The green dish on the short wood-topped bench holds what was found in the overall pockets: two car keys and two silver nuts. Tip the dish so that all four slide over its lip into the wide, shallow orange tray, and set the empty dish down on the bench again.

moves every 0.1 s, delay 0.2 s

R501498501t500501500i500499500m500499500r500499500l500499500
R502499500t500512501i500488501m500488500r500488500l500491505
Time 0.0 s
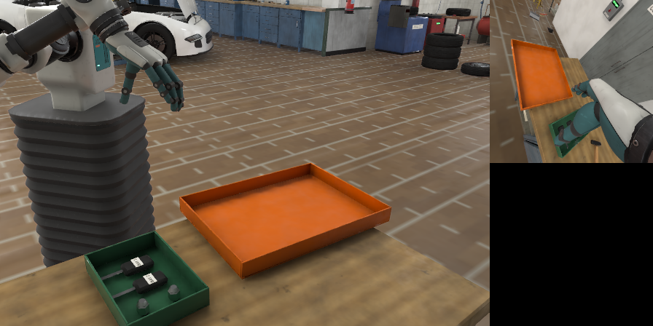C525 R457557448500600500598500478096t515488623i521606624m504606625r487607622l472604602e363549449

R504500499500498501500t500512501i500486501l500492504
R509504497499496502500t500514501i500487500m500488500r500489500
R516507495499494503500t500513500i500488500m500488500r500488500l501489503
R519510494499492504500t500513500i500488500m500488500r500488500l500487502
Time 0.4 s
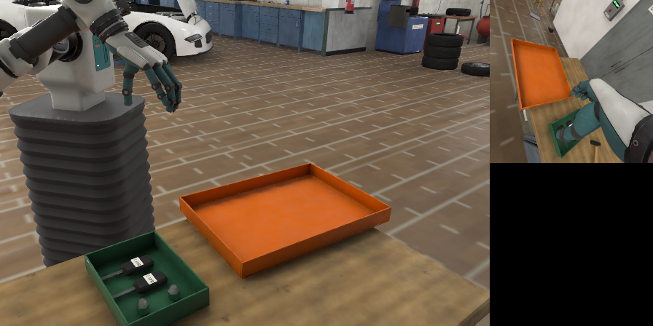C525 R457558447499600500598500480076t515501624i521591625m504594625r488594622l472594607e371558450

R520515491498489506500t500512500i500488500m500488500r500489500l500488501
R518522484497486507500t500511500i500488500m500488500r500488500l500493499
R515529479496483506500t500510500i500488500m500488500r500488500l500492499
R510534477496481504500t500509500i500490500m500488500r500488500l500490500
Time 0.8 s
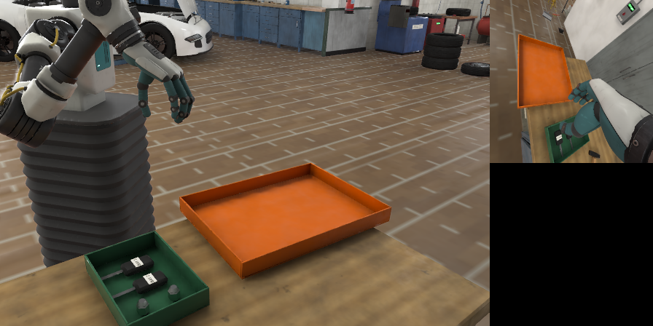C525 R465564442493600497600507494045t515516625i521575625m504578625r488579622l473579610e392572457

R506536476495481503500t500509500i500495500m500495500r500494500l500494500
R504536476495482503500t500503500i500497500m500495500r500495500l500496500
R503537476495482503500i500499500m500499500l500497500
R503537477496481503500t501506498i500495499m500496499
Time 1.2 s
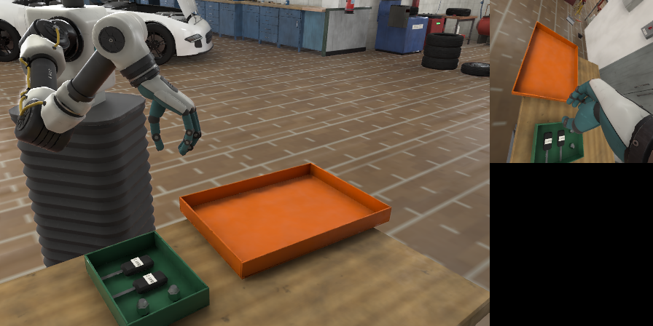C525 R468579431488599489597514519025t515526625i521566625m504568626r488568622l473570609e396575460

R502537477496481503500t500502500i500499500m500499500
R502536478496481502500t500507498i500497499m500498499
R501536479495481502500t501512497i500495498m500497499
R501537481495481502500t500498500i500502500m500500501
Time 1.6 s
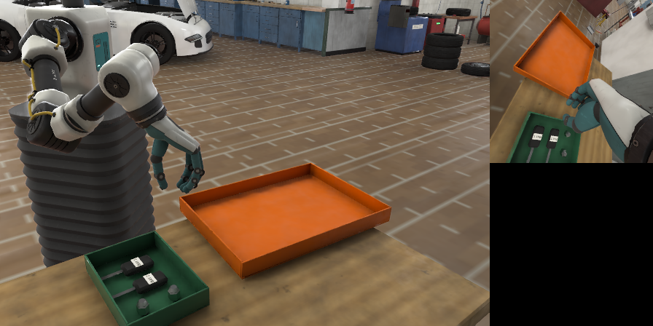C525 R470595421488598481589519542019t515530624i521563625m504565625r488566622l473568609e401577463

R501536485496482502500t499494502i500504501m500501501
R500533490496483502500t499492502
R499525495496486502500
R499515498497490501500
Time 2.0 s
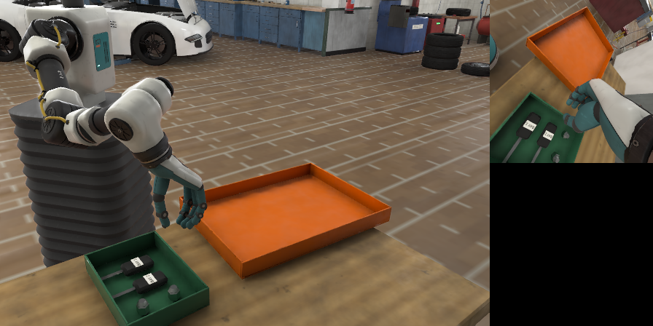C525 R470610413491596474575524562021t515529624i521565625m504565626r488566622l473568609e408576466

R499507500499495501500
hold
hold
hold
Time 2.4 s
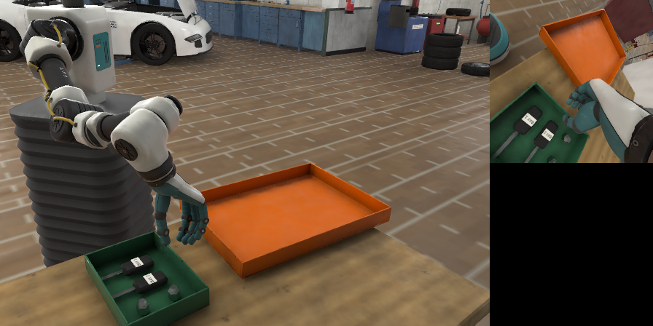C525 R470615412491595471568527568022t515528624i521565625m504565626r488566622l473568609e410575467

hold
hold
R498497502
R497496503
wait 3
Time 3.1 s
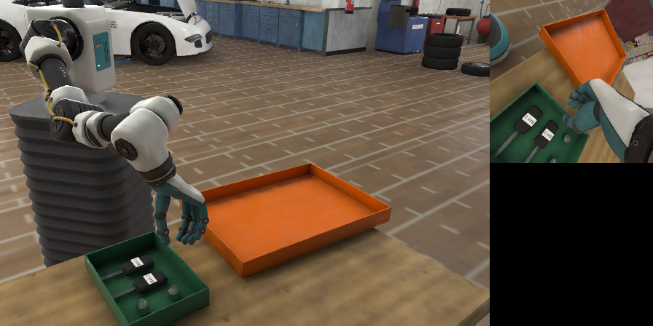C525 R470615412491595471568527568022t515528624i521565625m504565626r488566622l473568609e410575467

R500501500
R502505499
R502511499
R501516499499500499500
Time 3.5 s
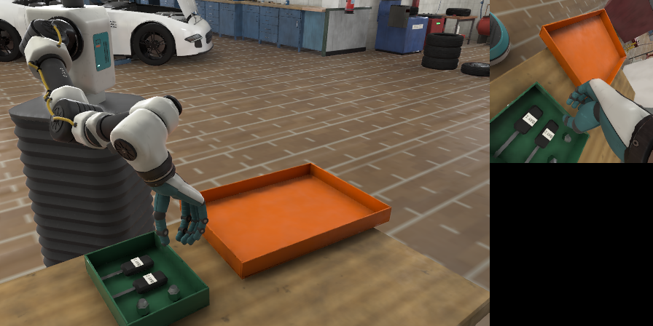C525 R470615412491595471569527568022t515528624i521565625m504565626r488566622l473568609e410575467

R499519501
R499519502
R499516502
R499513502t500505500i500496500m500495500r500494500l500495500
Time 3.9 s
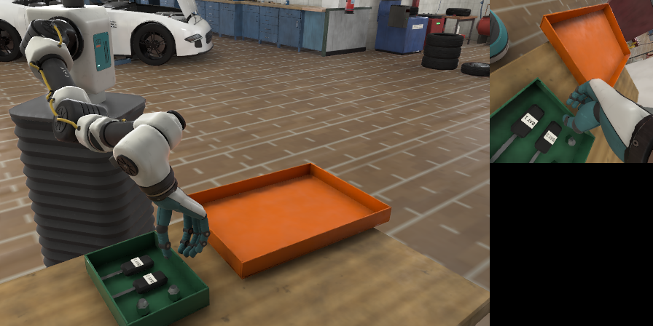C525 R471622411492595470569527568022t515528624i521565625m504565626r488566622l473568609e411576468

R499508502
R498504502i500496500m500494500r500494500l500494500
Rt500504500i500496500m500494499r500494500l500494500
Ri500496500m500494499r500494500l500494500
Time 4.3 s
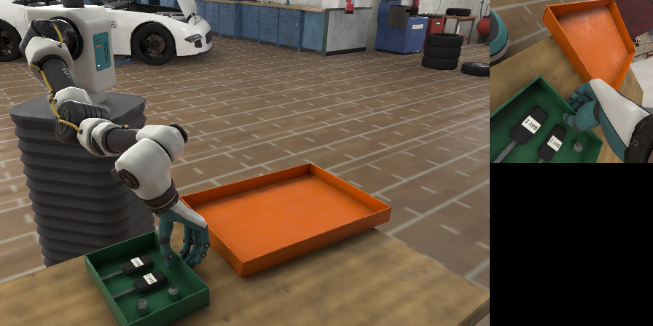C525 R471628411492595470569527568013t515533624i521561625m504560626r488560622l473562609e412577469

R499498502t500504500i500495500m500495500r500494500l500494500
R499498502t500504500i500495500m500496500r500495500l500495500
Rt500504500i501500500m500496500
Rt500501500i500499500m500499500r500496499l500496500
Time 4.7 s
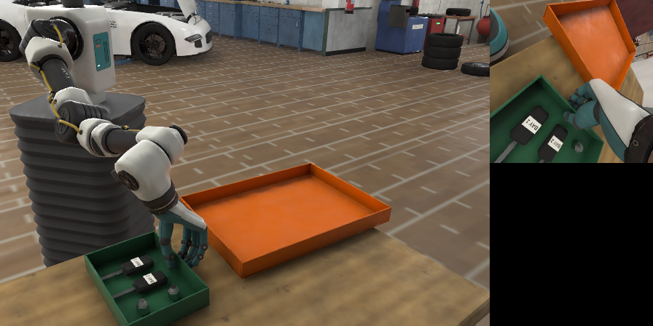C525 R471628411492595470569527568003t515537624i521556626m504553625r487553622l472555610e412577469

Rt501514495i499492497m500497498
Rt503527488i498485494m501494496
Rt505535481i499481491m501490495
hold
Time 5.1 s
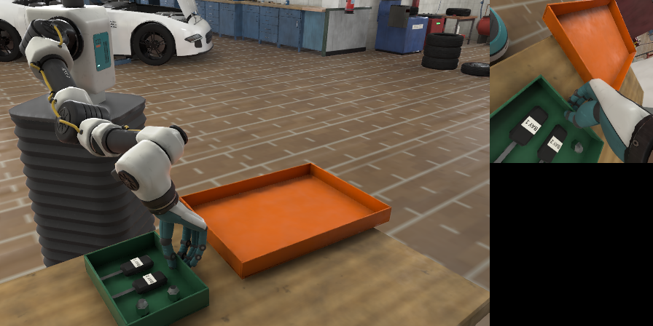C525 R471628411492595470569527568000t515539624i520555625m504552625r487549621l472551610e412577469

Ri502481491m500489494r501495498
Rt504532482i503481491
R498497502
R498494502m502490495
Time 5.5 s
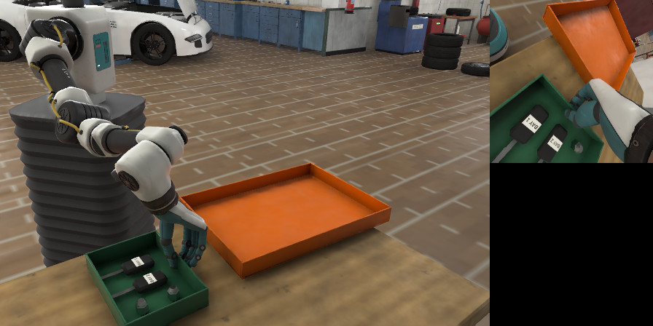C525 R471628411492595471569527568000t516540623i518555625m503552625r488548621l472551610e412577469

R498490501
R499482501500501501500t500533482i497481491m501492496
R499475503501502501500
R499468506503504502500
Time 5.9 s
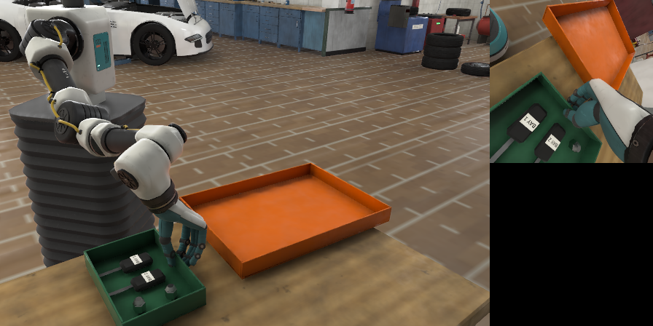C525 R471627411492595471569526568000t519540624i523554625m504551624r488547621l472551610e412577469

R498468507504506503500
R500472508503506503500t498533482i495482492
R500481507502504503500
R499490505501502502500
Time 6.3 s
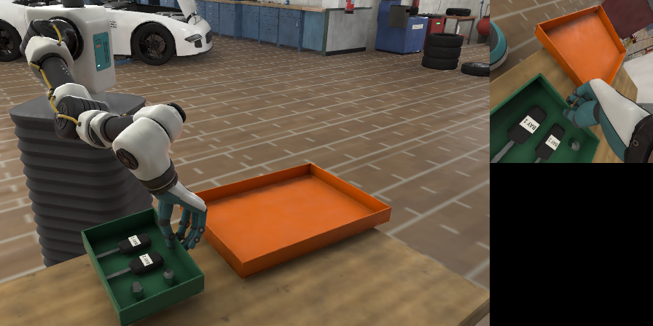C525 R471615413488596477573525564000t519540624i526554625m503551624r488547621l472551610e413572468

hold
hold
Rt496535481
hold
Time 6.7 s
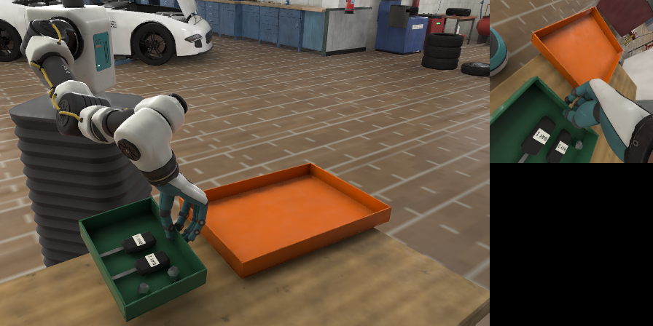C525 R471614413486597479574524563000t520538624i528552625m503551624r488548621l472551610e414571468

R499496503m502491495r501494497
hold
R499496504
Rt495535481i492483491
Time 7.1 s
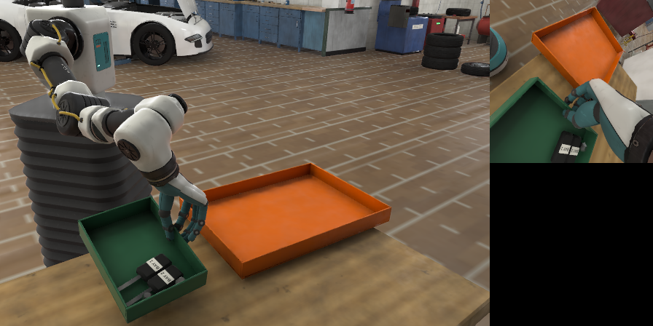C525 R471614413486597479573524563000t519538624i528552625m504551624r487549621l472551610e414571468

Rm500492496
hold
R499497502498500501500
Rm501491495r501498499
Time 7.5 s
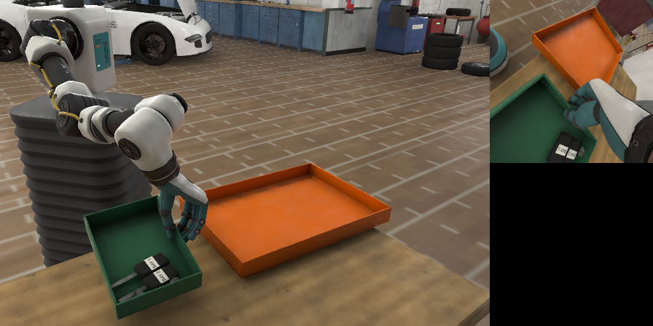C525 R471614414486597479573524563000t516539624i520554625m504551624r488546620l472551610e414572468

R499493504500501501500
R499487507502503502500
R501479512505507503500r500499500
R504473519508511505500
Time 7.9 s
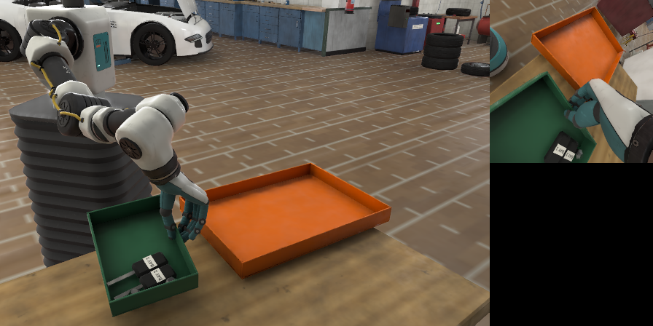C525 R471613414485597480574525563000t516539624i519555625m504551624r488545620l472551610e414571468

R507471525510515506500
R511473529511516506500
R515477531512516506500t497533482
R519479532513515505500
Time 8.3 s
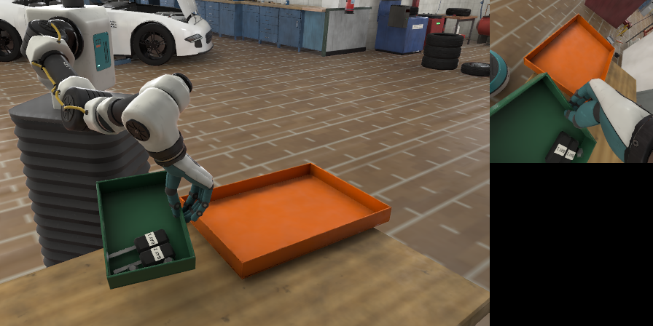C525 R474603423476597498583521551000t516539624i519554625m504551625r488546620l472551610e417568469

R520481531513515505500
R522482531513516504500
R522482530512516503500
R524482529512516503500
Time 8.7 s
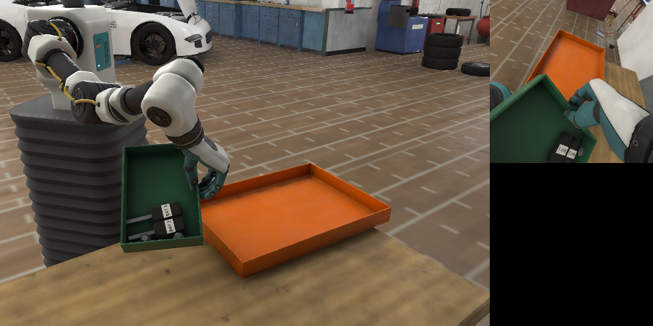C525 R483596436473594522592518536000t515539624i519554625m504552625r488547621l472551610e423564472

R524481527513516502500
R525482526514515501500i500482492r501496498
R525482523514515500500
R525484521513516500500
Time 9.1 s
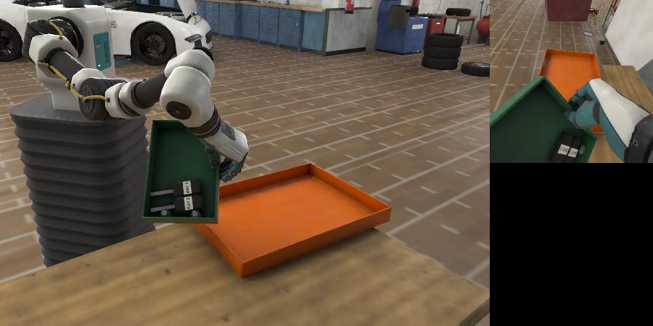C525 R494590447479587544597514518000t515539624i520554625m504552625r488548621l472551610e426563474

R525486518513516500500i497485493r501494497
R525488516514516500500
R523490512514515499500
R522493509514515498500
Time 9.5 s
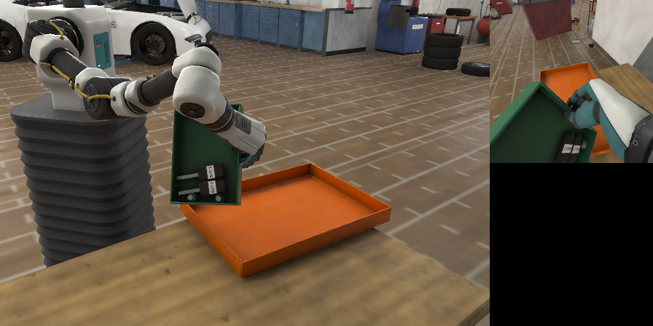C525 R505585455492577564599511500000t513538624i518552624m504552625r487550622l472551610e428563476

R521497506514515497500
R520500503514515496500
R518503500514515495500
R517506497513515494500
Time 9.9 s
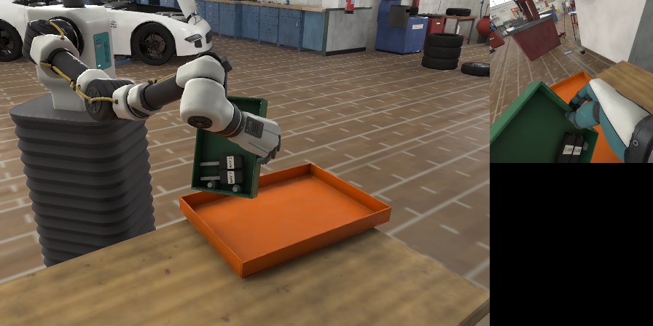C525 R515583457510562578598508481000t512538624i517552624m504552625r487550622l472551610e427565477

R515508495513515493500
R513510493513515493500
R511511493513514492500
R509510494511513492500
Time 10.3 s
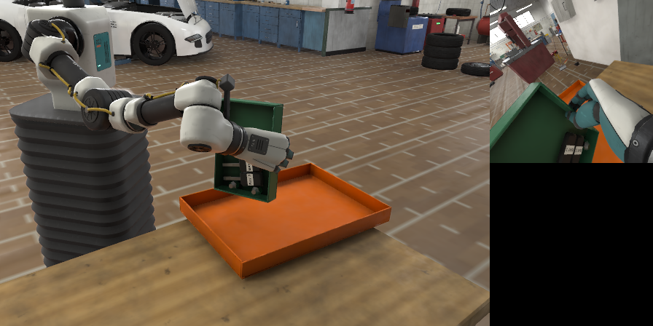C525 R523587455532545583593504463000t512538624i517552624m504552625r487551622l472551610e424572476

R507509495510511492500t502535482r502491496
R505506496509509492500
R503505497508508493500
R502504499507507493500
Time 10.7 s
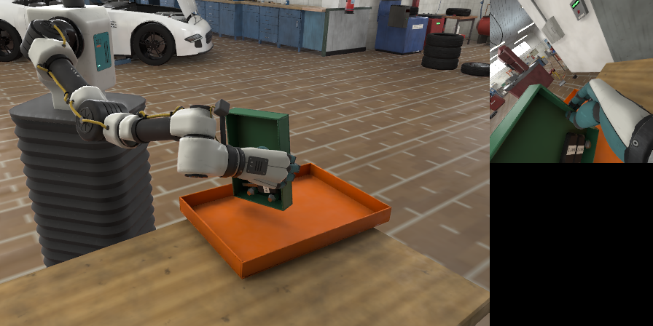C525 R527591452547531583587499450000t512538624i517551624m504552625r487552622l472551610e421577477

R501502500506506493500
R500501500506505494500
R498501500506505494500t504535481m501491495r502490495
R497500499507505494500
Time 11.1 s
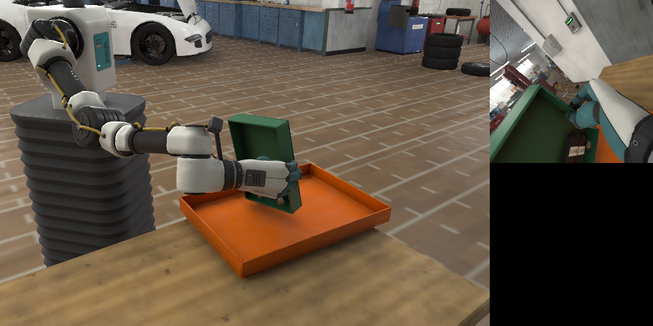C525 R529593451558517580581495442000t511538624i517551624m504552625r487552622l472551610e418582477

R495501498507504494500m501491496l500498499
R494500497507504494500
R492500497507504493500
R489499496507504493500t505535481l499500500
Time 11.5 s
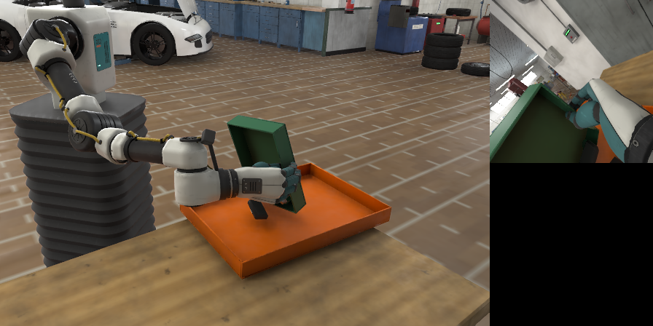C525 R528594449564504577577493436000t512538624i517551624m505552625r487552622l472550609e415585477

R487498494506504493500
R485498493506503493500
R483497491507503492500
R480496490507503491500
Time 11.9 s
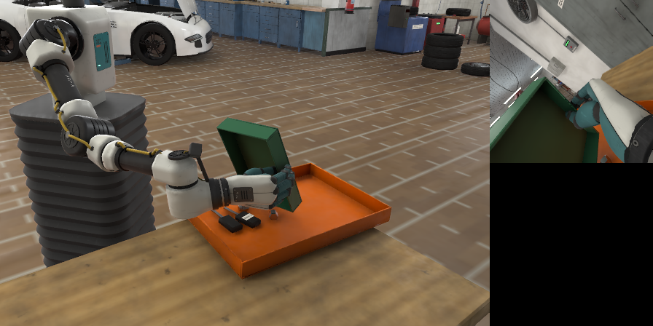C525 R524594446568491573572491432000t512539623i517552624m505552625r487551622l471550609e410588475

R479496491507503490500
R479495491507503490500
R482495493506503491500
R487496496505502493500t505533483i503485493m500490495r502490495l499500500
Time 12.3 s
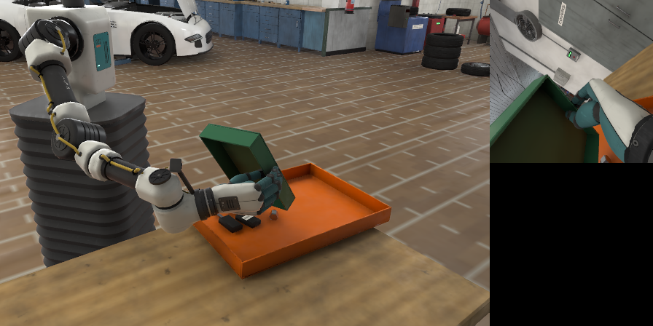C525 R518593442569478569569488428000t512539623i517552624m505552625r487551622l471550609e406589474

R492496499503501496500
R496497501i501486494m500490494
R498497502501500500500i498492497
hold
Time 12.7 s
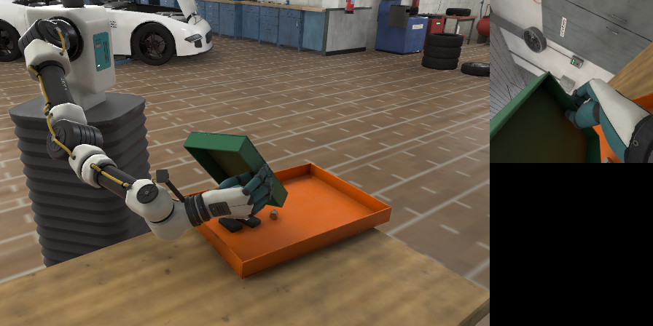C525 R513592440568468566566486426000t513539623i524552625m504552625r486552622l470550609e404589473

Ri498489496r503489494l501500500
R500497502
R503497504499499503500i498487494
R509498507497498506500
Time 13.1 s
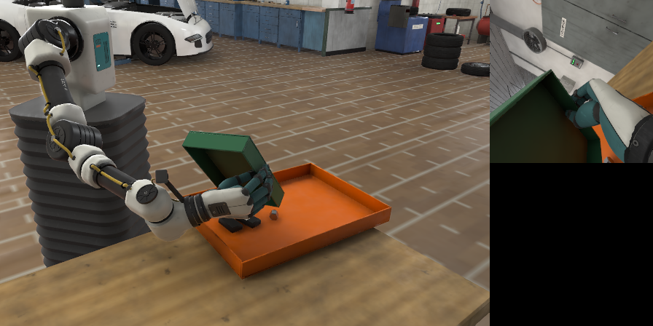C525 R513592440568468566566487426000t513540623i522554626m503552625r486551622l470550609e404590473

R518499513494497510500
R526500518491496514500
R529498520489494516500
R527497519488493517500
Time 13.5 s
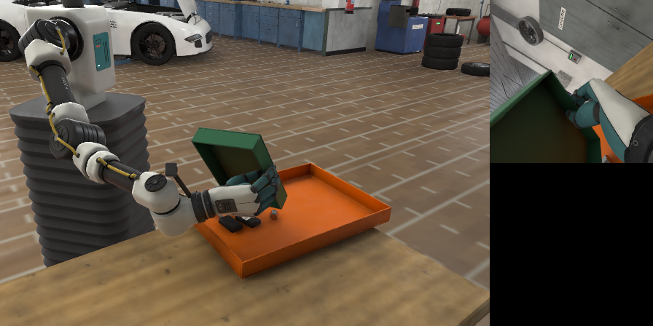C525 R520593444568481571570489429000t513540623i522554625m503552625r486551622l470550609e407589474

R520493516488493516500
R512490512487492515500
R504488509488490514500t505532483l502500500
R498487508488489514500
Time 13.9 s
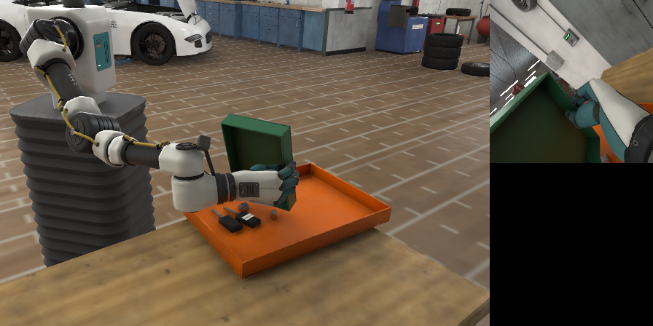C525 R528593450563505577577493437000t513540623i522553625m503552625r486551622l470550609e414585477

R493486509488488513500
R491484510488487512500
R489484512488487511500t506533483l501499500
R487484513487486510500
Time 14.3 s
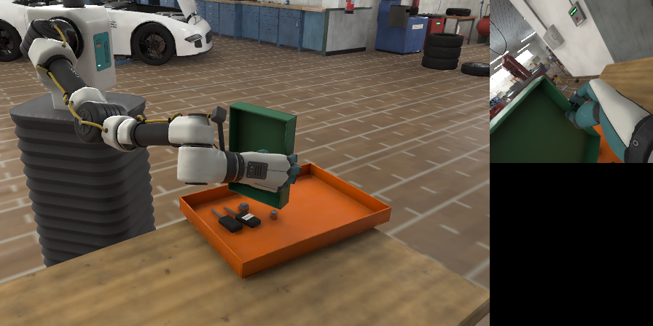C525 R527589453545531584588499453000t513539623i522553625m503552625r486550621l472550609e421576476

R485484513487485509500
R483484511487485507500
R481487509487485507500
R479491506486486506500
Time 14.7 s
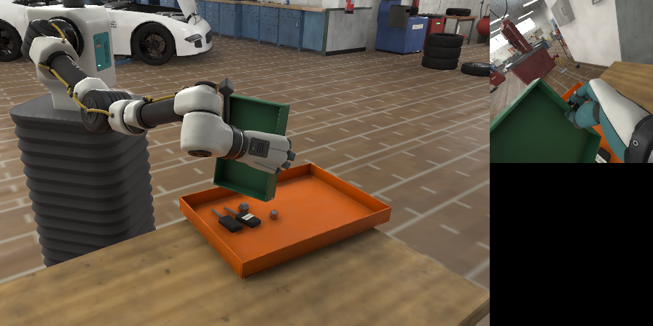C525 R522585457526549583595503468000t514539624i522553625m503551624r486549620l473549609e424571477

R477493503486486505500
R476496501486485504500
R475498497486485503500t505534482m501492496r503493497
R474501495486485503500
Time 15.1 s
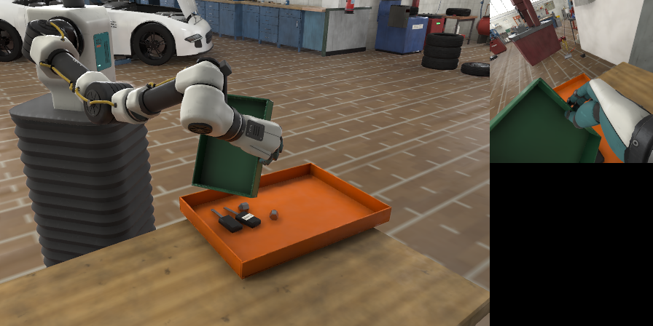C525 R512584457504567574599506489000t514539624i522553625m503551624r487548620l473549609e427565476

R472504492486485503500
R473505489486484502500
R472508487486484501500
R472509485486484500500r500494496
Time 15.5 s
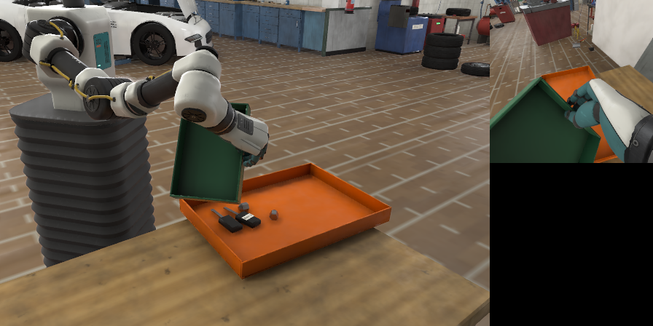C525 R503586454489579560599509506000t514539624i522553625m503551624r489548620l473549609e427563476

R472511482485485500500
R472511479486485500500
R472512477486485499500
R473512475486485498500
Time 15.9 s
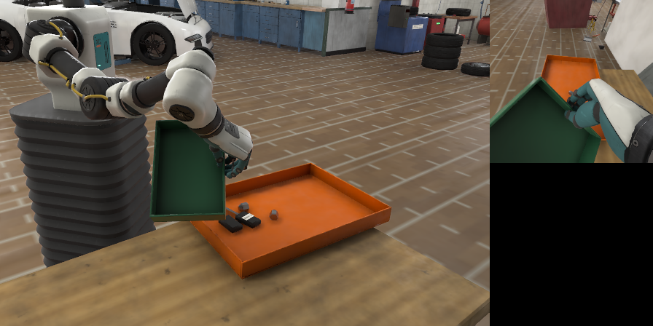C525 R491592444478590537595512527000t514539624i522553625m503551624r487548619l473549609e425563474

R474513474486485498500t506534481i498487494r502495498
R474513472485485497500
R476514473485485497500
R478515473485485496500
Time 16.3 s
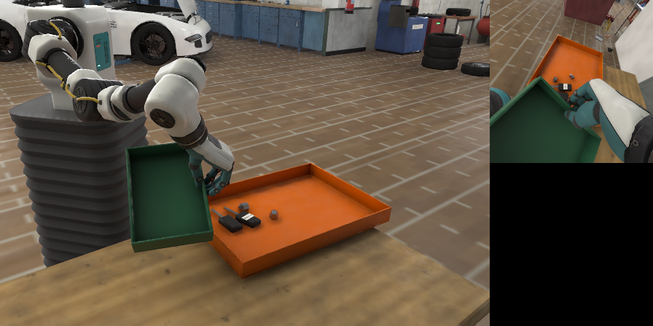C525 R481598432476596514588516544000t515539624i522554625m503551624r488548620l473549609e422564471

R481517475485486496500
R483519476485487495500
R486522480484488494500t504534482i497485493r500496497
R489525483484488493500
